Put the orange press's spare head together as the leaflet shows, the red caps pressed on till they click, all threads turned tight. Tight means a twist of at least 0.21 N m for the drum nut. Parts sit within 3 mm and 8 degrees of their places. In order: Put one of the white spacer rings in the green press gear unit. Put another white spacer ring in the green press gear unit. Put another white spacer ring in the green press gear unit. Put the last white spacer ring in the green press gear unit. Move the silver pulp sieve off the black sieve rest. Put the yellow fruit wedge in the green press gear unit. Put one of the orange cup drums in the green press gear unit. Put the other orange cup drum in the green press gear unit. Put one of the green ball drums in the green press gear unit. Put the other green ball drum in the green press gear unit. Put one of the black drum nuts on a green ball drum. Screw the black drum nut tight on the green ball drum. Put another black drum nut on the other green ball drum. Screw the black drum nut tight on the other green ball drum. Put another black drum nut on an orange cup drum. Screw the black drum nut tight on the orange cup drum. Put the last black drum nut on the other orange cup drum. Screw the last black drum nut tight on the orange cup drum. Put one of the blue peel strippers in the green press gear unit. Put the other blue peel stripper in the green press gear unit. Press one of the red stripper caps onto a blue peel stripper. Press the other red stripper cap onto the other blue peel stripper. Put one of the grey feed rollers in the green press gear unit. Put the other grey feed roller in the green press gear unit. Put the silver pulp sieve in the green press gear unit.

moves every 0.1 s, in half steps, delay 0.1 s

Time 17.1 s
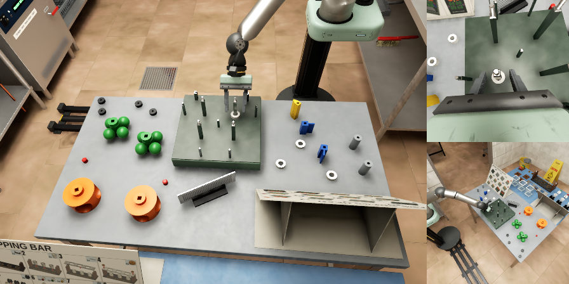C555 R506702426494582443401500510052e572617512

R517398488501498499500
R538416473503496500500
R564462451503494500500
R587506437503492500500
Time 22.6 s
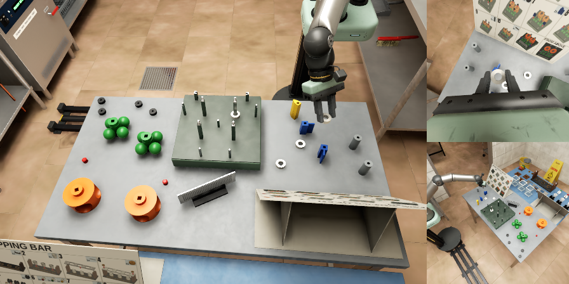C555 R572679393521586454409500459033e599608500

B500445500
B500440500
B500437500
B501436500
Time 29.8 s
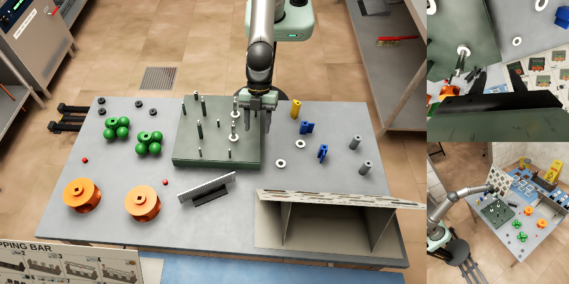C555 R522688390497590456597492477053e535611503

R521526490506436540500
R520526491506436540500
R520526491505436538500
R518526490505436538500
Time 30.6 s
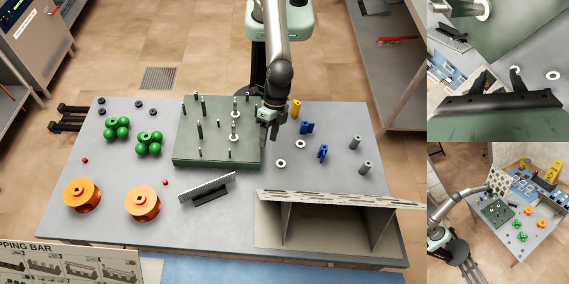C555 R531701386486590458554543573053e540620496

R518526490513436538500
R518528490513436538500
R521528490513436538500
R520528491515436537500
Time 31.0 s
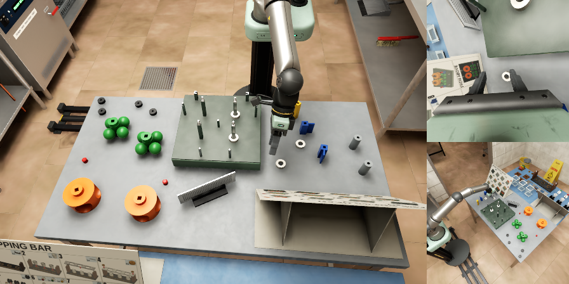C555 R536707384480589459499542591053e542626493

R517528491517436537500
R520530491519436538500
R521528490517438537500
R520526491516440535500
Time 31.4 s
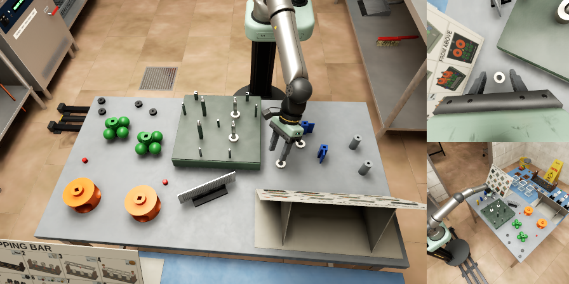C555 R540714382475588460446521581053e545633490

R513522493513450530500
R510514496510464521500
R506508497506480511500
R504504499501494504500
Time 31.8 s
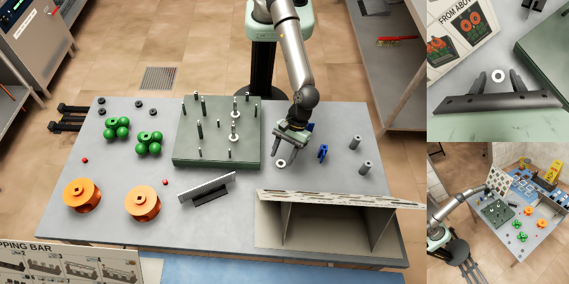C555 R543718380471587459419501559053e547636488

hold
hold
hold
R499510499500508500500
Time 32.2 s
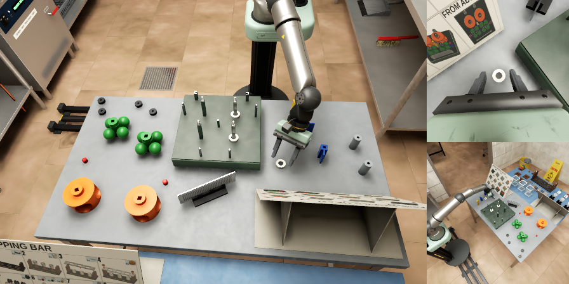C555 R543718380471587459419500558053e547636488

R499522499500514500500
R500530500500510500500
R500526500
R500518500
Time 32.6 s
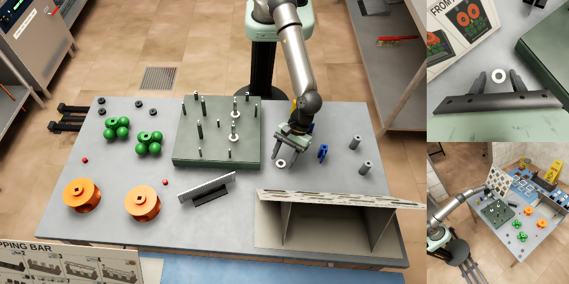C555 R543723380468587461423500564053e549641487

R500510500500500500471
hold
hold
hold
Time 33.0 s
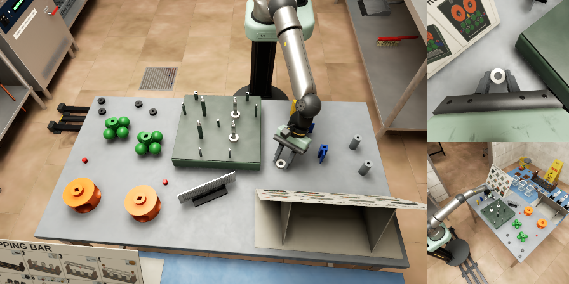C555 R543725380468587462423500564033e549642487

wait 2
R494474500500502500500
R486444503
R466418512500506500500
R445408519500510500500
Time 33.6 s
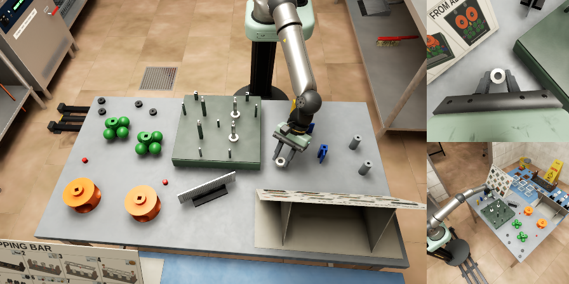C555 R540716381467586462424500565033e547635489

R424406524500514500500e458440526
R416412527501516499500
R414418528501516499500
R413418530500516500500
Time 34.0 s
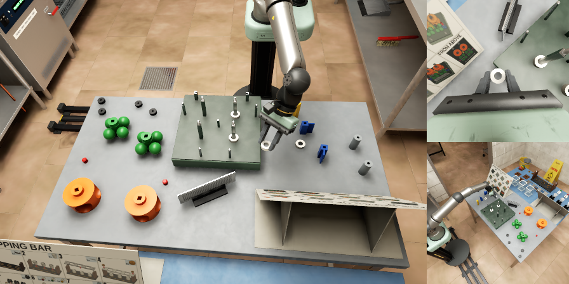C555 R526699385464587465430501572033e540625494

R406426531500518500500
R399440533501520501500
R390462536501522501500
R383478537500522500500
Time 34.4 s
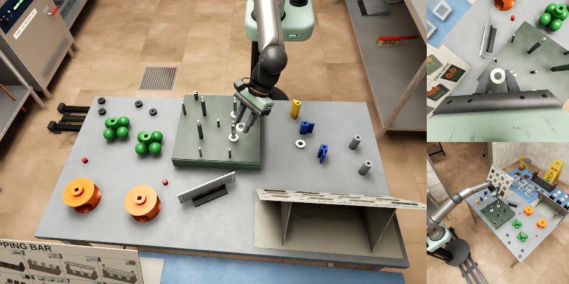C555 R505683393460587470441500581033e532617499

R383488537500522500500
R390496536500520500500
R418512527500516500500
R448522516500510500500
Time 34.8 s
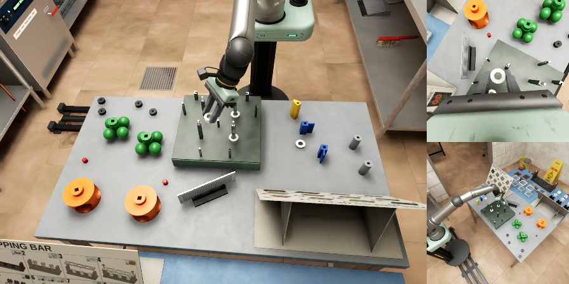C555 R478680402455587478456500590033e522617503

R477518506
R493508502
R499502501
hold
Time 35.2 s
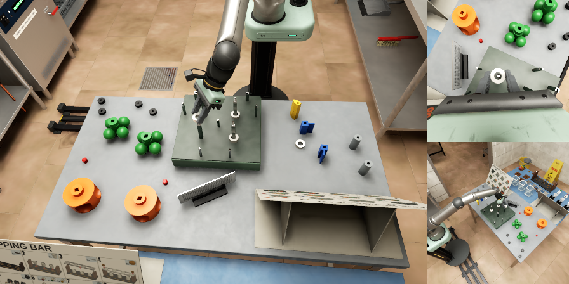C555 R473683403455587479459500591033e520618503

R500500500
R500500500500502500500
hold
hold
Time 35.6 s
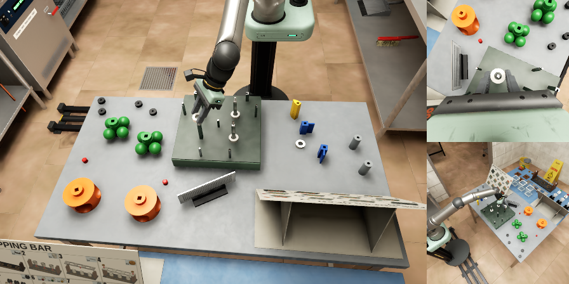C555 R473683403455587479459500591033e520618503

R500510500
R501522499
R501528499
R501526501
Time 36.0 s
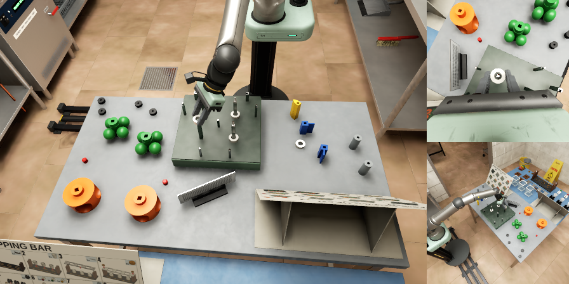C555 R473687403455587480459500591033e520620502

R500524500
R500524500
R500540500
R500556500
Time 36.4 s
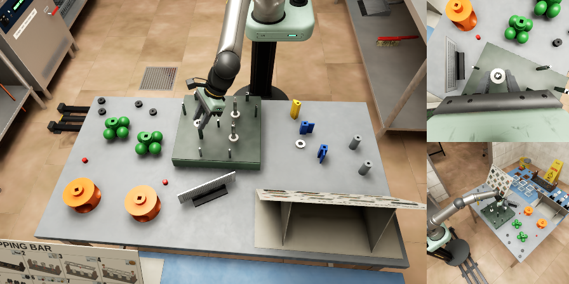C555 R473693403455587479459500591033e520621501

R500566500
R500566500
R500554500
R501540499
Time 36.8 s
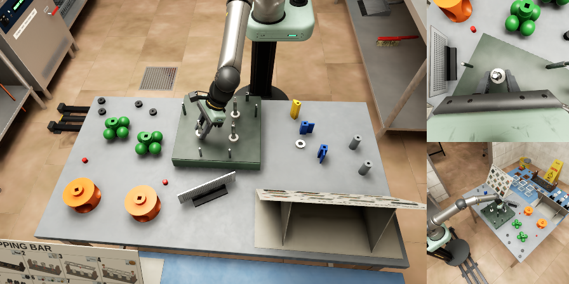C555 R473706403455587480459500591033e520625499

R501520501
hold
hold
R500502500500500500519
